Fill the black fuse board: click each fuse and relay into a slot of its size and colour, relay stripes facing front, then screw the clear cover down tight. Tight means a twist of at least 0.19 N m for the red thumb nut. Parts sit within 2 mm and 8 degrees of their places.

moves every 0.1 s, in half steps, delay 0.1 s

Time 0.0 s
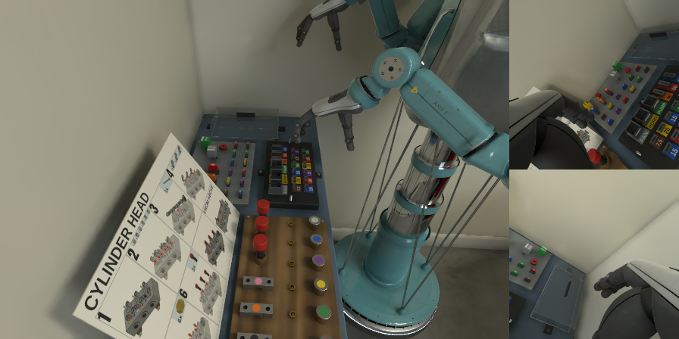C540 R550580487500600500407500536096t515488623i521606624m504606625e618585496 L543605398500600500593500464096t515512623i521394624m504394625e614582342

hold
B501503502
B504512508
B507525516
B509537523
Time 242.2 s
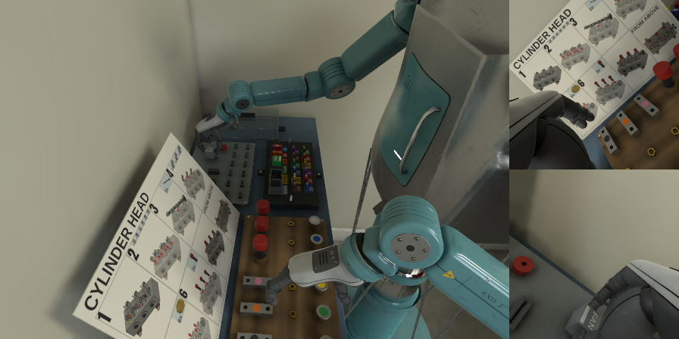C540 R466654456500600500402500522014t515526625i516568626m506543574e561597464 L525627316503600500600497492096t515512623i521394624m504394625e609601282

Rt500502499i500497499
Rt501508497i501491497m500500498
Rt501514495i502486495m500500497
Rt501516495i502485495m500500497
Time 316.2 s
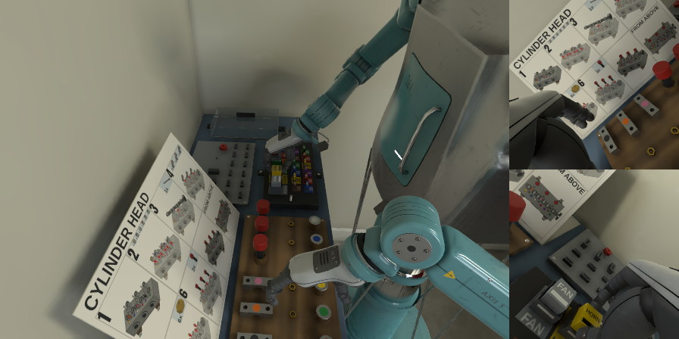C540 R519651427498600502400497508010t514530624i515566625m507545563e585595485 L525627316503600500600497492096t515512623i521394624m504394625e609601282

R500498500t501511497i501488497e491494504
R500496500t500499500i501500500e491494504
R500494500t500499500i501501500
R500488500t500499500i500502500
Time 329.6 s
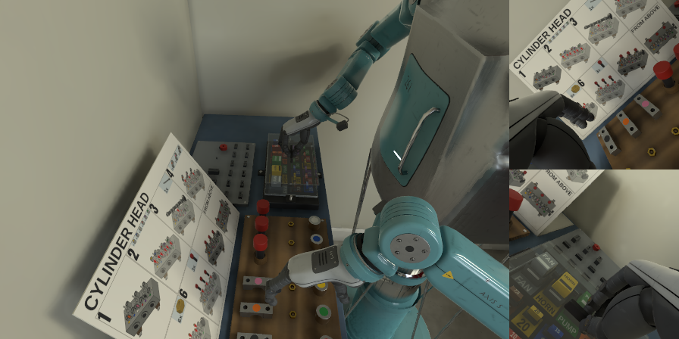C540 R530644439493600499400493502000t515540623i521555625m503554625e597582500 L525627316503600500600497492096t515512623i521394624m504394625e608602281

R500486500t500498500i500501500m501501500
R497464502i500501500m500502500
R492448506t500496500i500504500m500505500
R468454517499502496500t500492500i500508500m500508500
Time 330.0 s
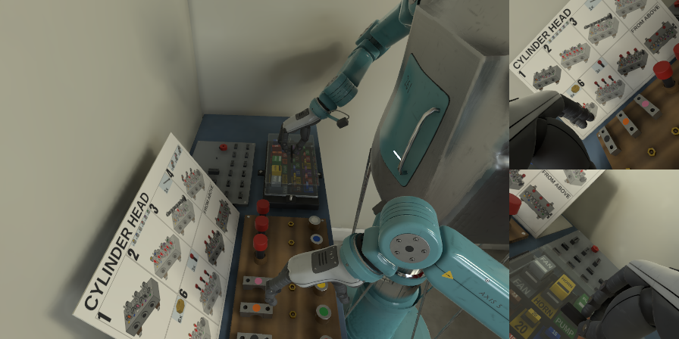C540 R530641439493600499400493502004t515537624i521557625m505556625e596581501 L525627316503600500600497492096t515512623i521394624m504394625e608602281

R443470530502506492500i500506500
R433486534502508492500
R444498528500508493500m499502500
R465508519501504494500i500501500
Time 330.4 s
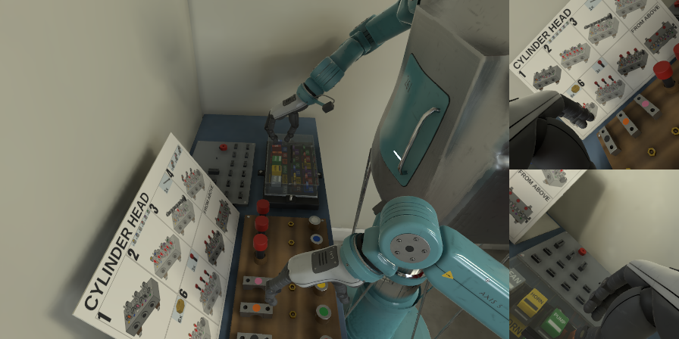C540 R520634444498600499400498506019t515530624i521563625m505564625e590578502 L525627316503600500600497492096t515512623i521394624m504394625e608602281

R482514510
R495512503500500500500
hold
R500500500
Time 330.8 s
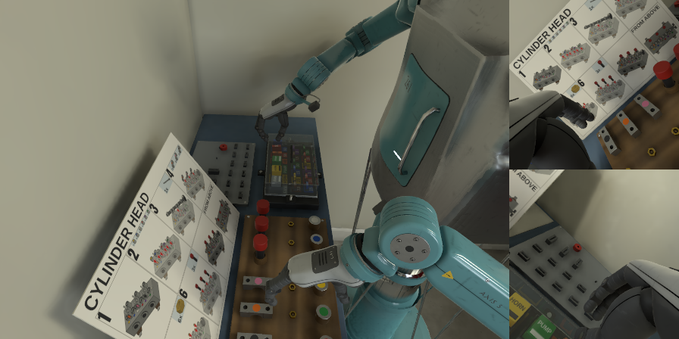C540 R516636447500600500400500507020t515529624i521564625m504565625e588579501 L525627316503600500600497492096t515512623i521394624m504394625e608602281

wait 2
Rt500497501i500504502m500498499
Rt500486503i499517503m501487489
Rt500472502i497530501m502479471
Rt500465498i495534497m502483461
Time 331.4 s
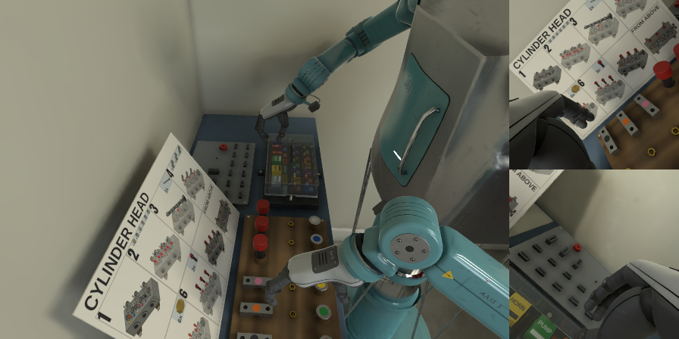C540 R516636447500600499400500507029t515522626i520575628m504556619e588579501 L525627316503600500600497492096t515512623i521394624m504394625e608602281

Rt501471496i496525496m501493463
Rm501499477
hold
hold
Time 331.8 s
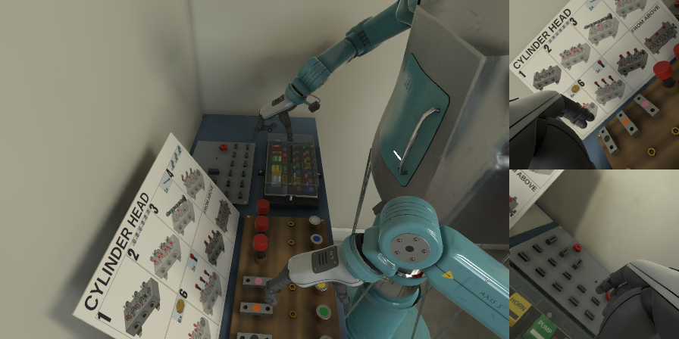C540 R516636447500600499400500507070t516489623i516605624m506544577e588579501 L525627316503600500600497492096t515512623i521394624m504394625e608602281

hold
R489502505t499506501i499499500m500500499
R476506514497500499500t499513502i499494502
R458510524494500502500t499517501i499489501
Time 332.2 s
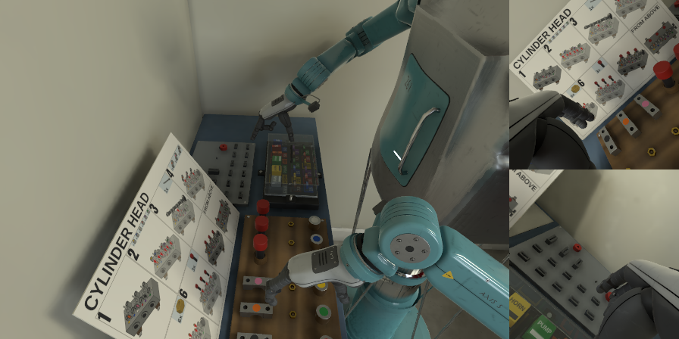C540 R514636447500600499400500507068t515491623i515604624m506543575e587579501 L525627316503600500600497492096t515512623i521394624m504394625e608602281

R443514534493500500500t500514501i500485501
R429518541491500501500t500512500i500488500e472492498
R418522547489500502500t500512500i500490500
R413524550489500502500t500515500i500488500
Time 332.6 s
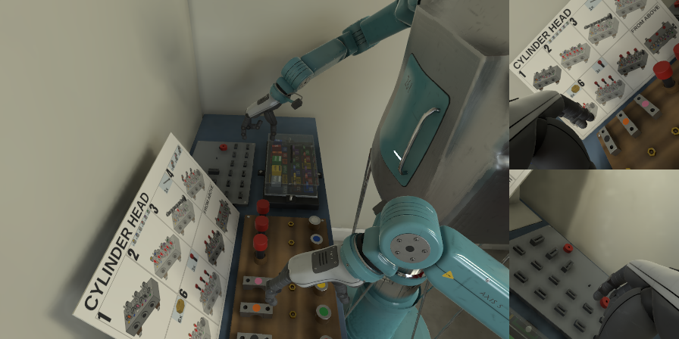C540 R501640455500600493400500507043t515508625i515589625m506544574e582578500 L525627316503600500600497492096t515512623i521394624m504394625e608602281

R412522553488500501500t500512500i500489500
R414522552488500501500t500503500i500489500
R416526548489500502500t500502500i500495500
R437536536494500502500t500502500i500494500
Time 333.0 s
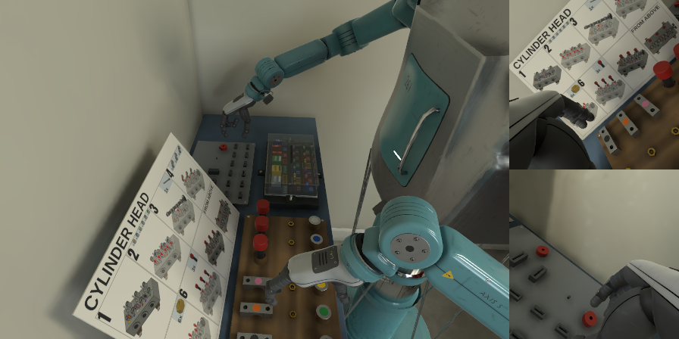C540 R482645465500599485400501507025t515520625i515575626m506544574e571579495 L525627316503600500600497492096t515512623i521394624m504394625e608602281

R463544523i500497500
R485540510500502500500t501510498i501487498m500500499
R495528503t500501500i500499500m499500500
R500514500t500499500m500500501
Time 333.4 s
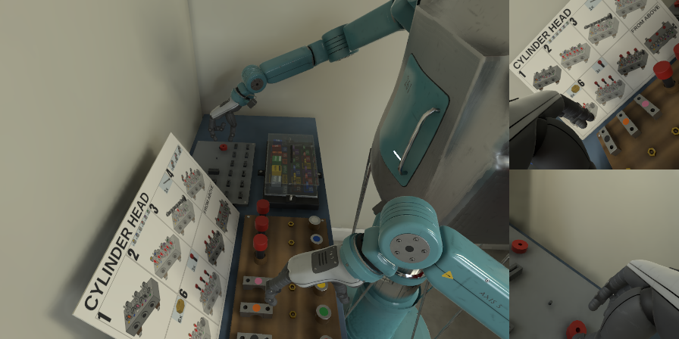C540 R475652469499598482400501508015t515525624i516567625m506543574e567582490 L525627316503600500600497492096t515512623i521394624m504394625e608602281

Rm500500501
hold
hold
R501514502
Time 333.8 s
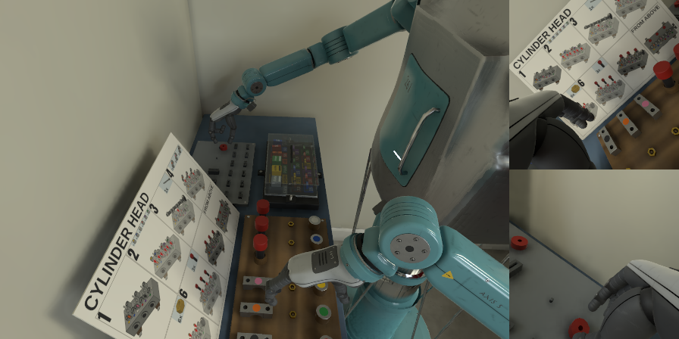C540 R475654469499598482400500508019t515523624i515571626m506543575e567582490 L525627316503600500600497492096t515512623i521394624m504394625e608602281

R503528501
R503530498
R502524499
R500514500
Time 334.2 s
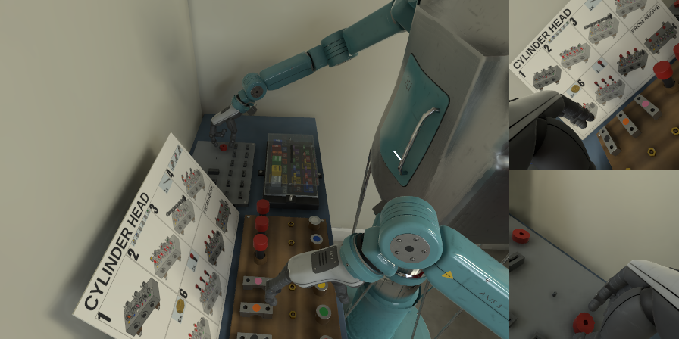C540 R475658469499598482400500508020t515522624i515571626m506543575e566584487 L525627316503600500600497492096t515512623i521394624m504394625e608602281

hold
hold
hold
Rt500506500i500494500
hold
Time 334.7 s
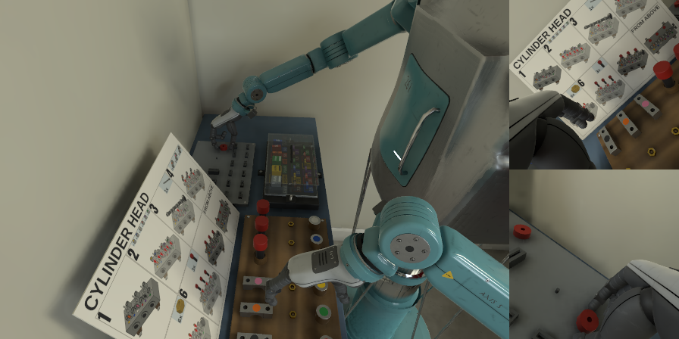C540 R475660469499598483400500508018t515523624i515570626m506543575e566584487 L525627316503600500600497492096t515512623i521394624m504394625e608602281

Ri500494500
Rt500504500i500494500
Rt500501500i500497500
Rt501505499i501494498m500500499
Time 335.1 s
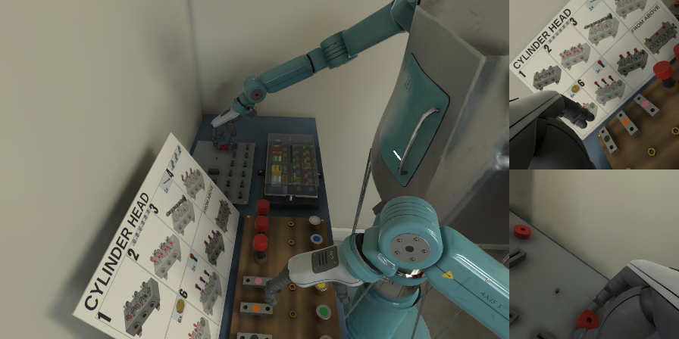C540 R475660469499598483400500508012t515527625i515565626m506543575e566584487 L525627316503600500600497492096t515512623i521394624m504394625e608602281

Rt501509498i501491497m500500497
Rt501510497i501491497
R500492500t501511497i501490497m500500497
R500480500t501508498i501492498m500500497
